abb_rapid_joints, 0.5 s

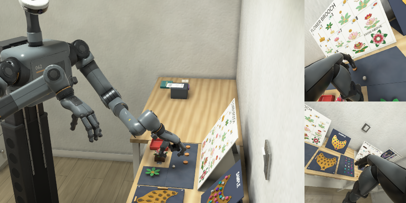R joints 31 67 -17 131 54 -90 52, 540 -239 356, 0 0 -100, 100 0 0, 96, tips 17 -13 122, 29 106 123, 6 107 125, -18 107 121. L joints 28 17 -33 76 -8 -85 82, 639 206 60, -1 1 -100, -69 -73 0, 31, tips 17 -13 110, 27 -77 110, 6 -44 75, -13 -40 67. Torso joints 738. Base. Camera 1413 -1120 967, -51 77 -38, 84 55 -2
T_ROB_R: MoveAbsJ [30.6,66.8,-17.3,131.0,53.9,-90.0,52.2], vmax, fine, tool0;
T_ROB_R: g_MoveTo 96.0;
T_ROB_R: Set_thumb [16.8,-12.7,121.9];
T_ROB_R: Set_index [29.1,106.0,123.5];
T_ROB_R: Set_middle [5.6,107.0,124.6];
T_ROB_R: Set_ring [-18.0,106.8,121.1];
T_ROB_L: MoveAbsJ [27.9,16.5,-32.7,75.9,-7.7,-85.0,81.6], vmax, fine, tool0;
T_ROB_L: g_MoveTo 30.5;
T_ROB_L: Set_thumb [17.1,-13.5,110.5];
T_ROB_L: Set_index [26.7,-77.4,110.0];
T_ROB_L: Set_middle [5.6,-43.7,74.9];
T_ROB_L: Set_ring [-13.1,-40.2,66.6];
Set_torso [737.9];
Set_base [0.0,0.0,0.0];

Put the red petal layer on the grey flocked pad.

T_ROB_L: MoveAbsJ [19.8,24.3,-32.4,88.8,-2.3,-76.9,66.7], vmax, fine, tool0;
T_ROB_L: g_MoveTo 29.3;
T_ROB_L: Set_thumb [17.2,-13.7,109.1];
T_ROB_L: Set_index [26.6,-74.1,109.2];
T_ROB_L: Set_middle [5.6,-44.7,74.9];
T_ROB_L: Set_ring [-13.1,-40.2,66.7];
Set_base [0.0,0.1,0.0];
